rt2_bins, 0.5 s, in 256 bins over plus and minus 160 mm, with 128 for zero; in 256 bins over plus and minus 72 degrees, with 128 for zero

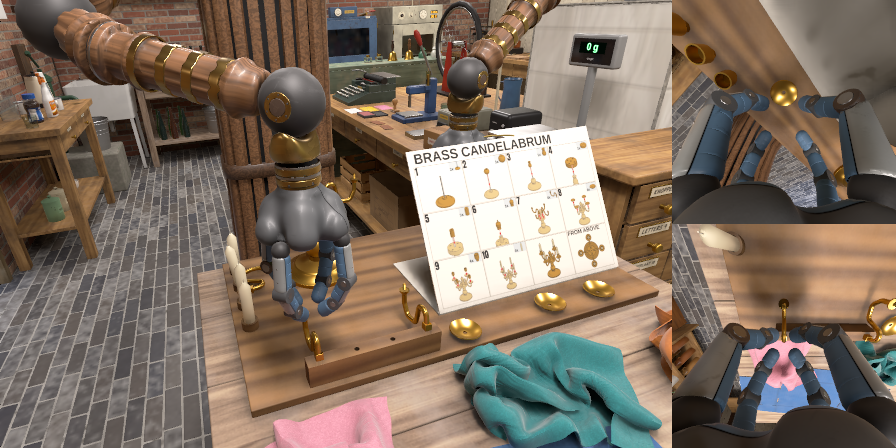R 771 -134 138, 6 -1 -100, 71 71 3, 27, tips 0 -23 179, 24 0 179, 0 24 179, -24 0 179. L 482 303 100, 0 0 -100, 99 13 0, 64, tips 0 41 179, 42 0 179, 0 -42 179, -41 0 179. Base. Camera 1278 -249 515, -86 27 -44, 32 95 -4

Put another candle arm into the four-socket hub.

0 137 128 111 128 128 128 214 128 126 128 130 128 128 128 130 128 126 128 128 128 128 128 128 128 128 172 128 128 128 128 128 128 128 128 128 128 128 128 128 128 128
